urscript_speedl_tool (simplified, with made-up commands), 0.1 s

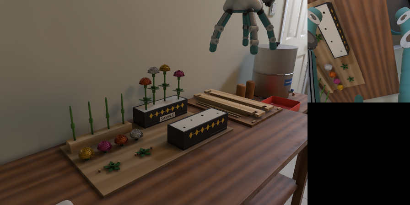R 243 87 705, 0 100 0, -51 0 -86, 158, tips 0 -90 147, 85 -28 147, 53 73 147, -53 73 147, -85 -28 147. Base. Camera 441, -1 34 94, 100 2 0

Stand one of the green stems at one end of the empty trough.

speedl(in_tool([-0.078, 0.013, -0.002, 0.01, -0.04, 0.09]), a=5)
rq_move(0)
set_thumb([0.000, 0.010, 0.000])
set_index([-0.010, 0.005, 0.000])
set_middle([-0.005, -0.010, 0.000])
set_ring([0.005, -0.010, 0.000])
set_little([0.010, 0.005, 0.000])
set_base([0.000, 0.000, 0.00])
